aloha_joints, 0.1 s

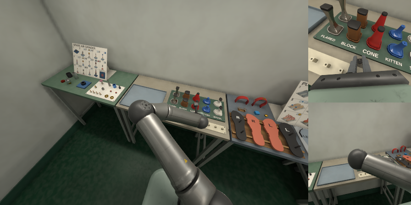R joints -63 72 -67 132 145 64 -119, 560 80 27, 72 18 -67, 38 -91 16, 14. Torso joints 540. Base. Camera 7 176 707, 63 22 -75, 33 -94 0
[-1.102, 1.250, -1.167, 2.310, 2.538, 1.112, -2.082, 0.13, 0.540, 0.000, 0.000, 0.000]

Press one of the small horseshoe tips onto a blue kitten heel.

[-1.269, 1.288, -1.235, 2.266, 2.440, 0.923, -2.116, 0.00, 0.540, 0.000, 0.000, 0.000]
